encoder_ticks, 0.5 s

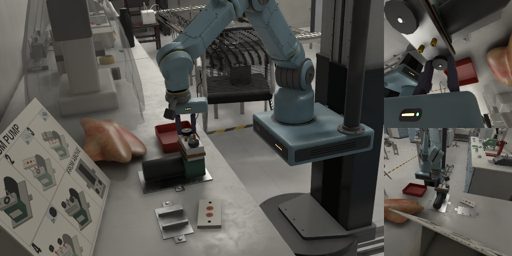R joints -35 36 -9 86 -13 69 110, 550 274 118, -1 0 -100, 97 -26 -1, 28. Torso joints 399. Camera 754 1292 570, -21 -89 -40, -96 26 -8
1652,2454,1949,3031,1900,2833,3304,28,399

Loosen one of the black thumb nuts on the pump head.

1750,2456,2127,3023,1782,2834,2680,1,399
